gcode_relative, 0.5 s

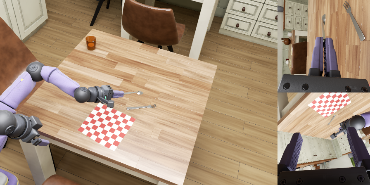R 372 80 298, 9 51 -85, -84 50 22, 68. L 482 481 140, 67 67 -32, -6 -37 -93, 2. Camera 792 -330 1056, -19 67 -72, 93 35 8

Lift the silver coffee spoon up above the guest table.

T1 G91 G1 X1.9 Y0.2 Z3.5 A0.2 B0.5 C0.1 S67.6
T2 G91 G1 X1.2 Y0.2 Z3.6 A0.2 B0.4 C0.1 S0.3
